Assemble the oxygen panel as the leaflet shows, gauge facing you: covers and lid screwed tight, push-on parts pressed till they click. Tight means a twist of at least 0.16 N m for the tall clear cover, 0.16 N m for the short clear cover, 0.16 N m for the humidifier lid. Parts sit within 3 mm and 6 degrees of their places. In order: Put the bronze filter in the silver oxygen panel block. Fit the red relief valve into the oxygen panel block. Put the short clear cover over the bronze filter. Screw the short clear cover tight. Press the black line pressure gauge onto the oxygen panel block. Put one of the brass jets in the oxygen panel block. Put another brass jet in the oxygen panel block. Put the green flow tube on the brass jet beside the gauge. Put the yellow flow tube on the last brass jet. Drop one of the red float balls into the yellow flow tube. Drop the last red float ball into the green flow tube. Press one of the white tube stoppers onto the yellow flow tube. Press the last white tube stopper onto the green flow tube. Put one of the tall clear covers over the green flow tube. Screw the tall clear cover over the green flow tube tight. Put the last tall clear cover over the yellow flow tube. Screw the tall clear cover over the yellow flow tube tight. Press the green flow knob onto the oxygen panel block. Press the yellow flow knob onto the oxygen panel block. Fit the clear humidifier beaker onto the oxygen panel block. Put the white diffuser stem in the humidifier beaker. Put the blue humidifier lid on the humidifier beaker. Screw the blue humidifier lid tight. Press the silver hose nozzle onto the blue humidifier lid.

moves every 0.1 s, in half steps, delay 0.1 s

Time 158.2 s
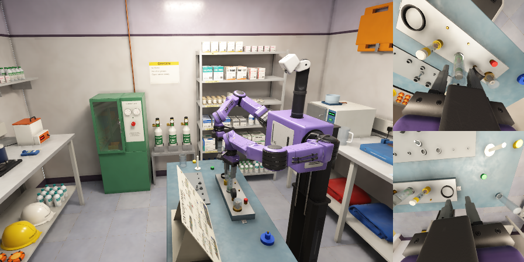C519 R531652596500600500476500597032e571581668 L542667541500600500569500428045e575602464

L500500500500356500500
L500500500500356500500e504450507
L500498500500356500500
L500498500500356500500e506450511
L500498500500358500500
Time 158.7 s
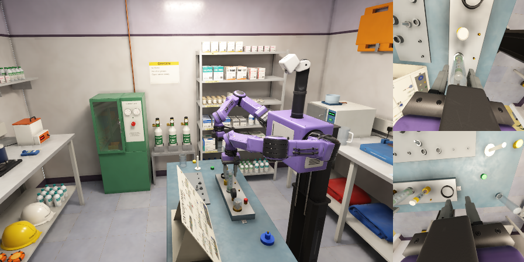C519 R531652596500600500476500597032e571581668 L542667541500600500597500524045e575591466

L500500500500358500500e507452516
L500500500500358500500
L500500500500356500500e508450523
L500498500500356500500
L501498499500356500500e513448530
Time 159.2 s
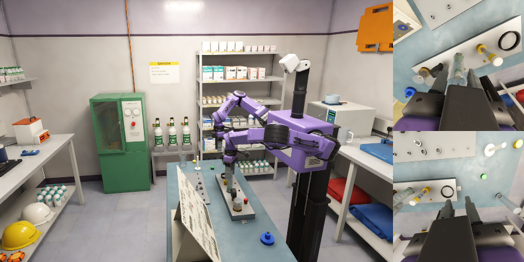C519 R531652596500600500476500597032e571581668 L542667541500600500528500596045e577580471

L501498499500364500500
L501500499500402500500
hold
hold
L500500500501498501460
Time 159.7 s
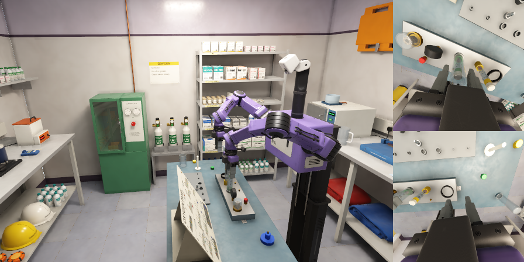C519 R531652596500600500476500597032e571581668 L542667540500600499465501594045e579573476

L500500500501500501460
L500500500500500500490
L500500500500500500490
L500500500500508500490e497510491
L500500500500546500500e493524482
L500500500500592500500
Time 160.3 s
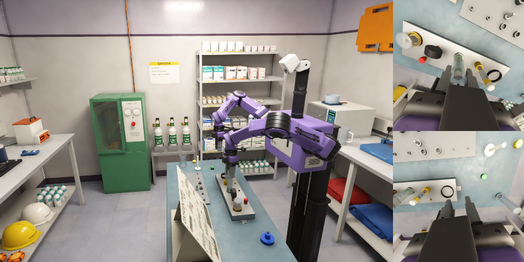C519 R531652596500600500476500597032e571581668 L542667540500600499471500596034e579574475

L500500500501628499500e487550467
L500500500500640500500e487556467
L500500500500644500500
L500500500500644500500e490558470
L500500500500644500500
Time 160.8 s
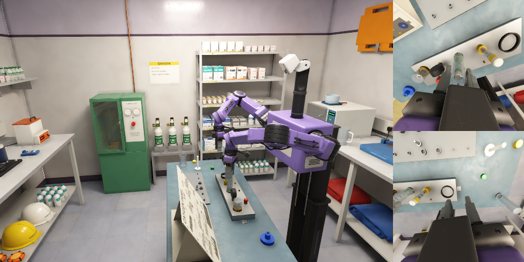C519 R531652596500600500476500597032e571581668 L542667540500600500554500584034e577582470

L500500500500644500500e493558476
L500500500500644500500
L500500500500644500500e494556486
L500500500500642500500
L500500500500644500500e497554489
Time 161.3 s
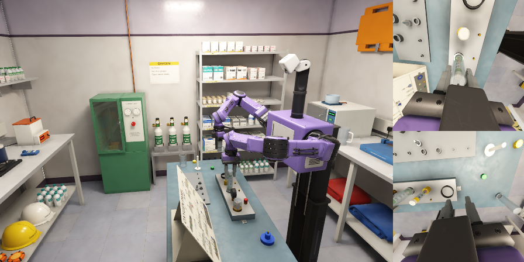C519 R531652596500600500476500597032e571581668 L542667540500600500600500495034e575593465

L500500500500644500500
L500500500500644500500e499554493
L500500500500644500500
L500500500500644500500e501556496
L500500500500644500500
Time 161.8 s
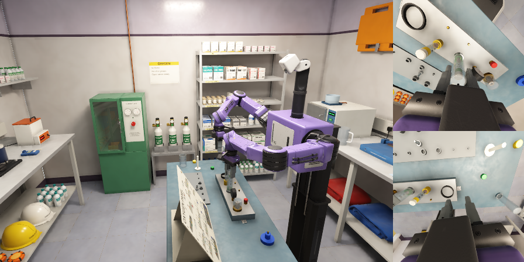C519 R531652596500600500476500597032e571581668 L542667540500600500546500411034e575604463

L500500500500644500500e503554500
L500500500500644500500
L500500500500644500500e504548501
L500500500500644500500
L500500500500636500500e504546507
